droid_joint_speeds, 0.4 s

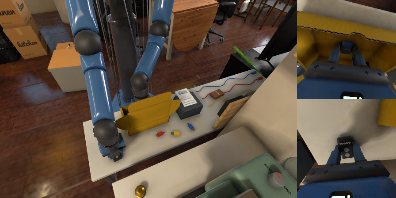R joints 6 39 29 0 -69 -10, 618 -268 12, 0 0 -100, -8 100 0, 39. L joints -39 20 62 -8 -74 41, 490 -83 20, 21 0 -98, 0 100 0, 39. Torso joints 778. Base. Camera 884 -230 683, -58 25 -77, 38 93 2

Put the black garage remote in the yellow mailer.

[0.09, -0.41, 1.19, 0.00, -0.78, -0.07, 0.62, 0.04, -0.12, 0.71, 0.03, -0.57, -0.19, 0.25, 0.000, 0.000, 0.000, 0.000]
